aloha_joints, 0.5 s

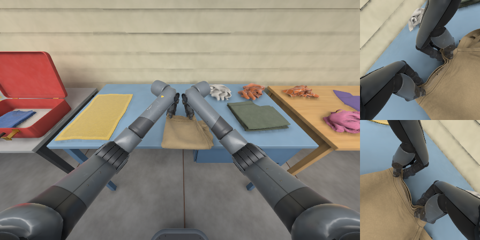R joints 53 13 -27 68 31 -83 14, 696 -60 863, -20 -7 -98, 91 36 -21, 0, tips 15 35 124, 24 50 125, 6 52 125, -13 48 121. L joints 54 12 -28 66 31 -81 14, 703 52 866, -18 7 -98, -91 37 19, 0, tips 16 -38 124, 24 -54 126, 6 -55 126, -12 -45 119. Torso joints 597. Base. Head 0 43. Camera 133 0 1358, 73 0 -68, 0 -100 0
[0.947, 0.213, -0.488, 1.149, 0.543, -1.415, 0.240, 0.00, 0.016, -0.038, 0.124, 0.024, -0.054, 0.126, 0.006, -0.055, 0.126, -0.012, -0.045, 0.119, 0.924, 0.223, -0.480, 1.178, 0.541, -1.442, 0.245, 0.00, 0.015, 0.035, 0.124, 0.024, 0.050, 0.125, 0.006, 0.052, 0.125, -0.013, 0.048, 0.121, 0.597, 0.000, 0.000, 0.000, 0.000, 0.750]

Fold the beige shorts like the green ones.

[0.955, 0.206, -0.493, 1.097, 0.543, -1.378, 0.232, 0.00, 0.021, -0.070, 0.110, 0.022, -0.034, 0.117, 0.006, -0.043, 0.120, -0.012, -0.045, 0.119, 0.922, 0.219, -0.488, 1.138, 0.540, -1.404, 0.231, 0.00, 0.020, 0.066, 0.110, 0.022, 0.032, 0.116, 0.006, 0.043, 0.120, -0.012, 0.048, 0.121, 0.597, 0.000, 0.000, 0.000, -0.001, 0.750]
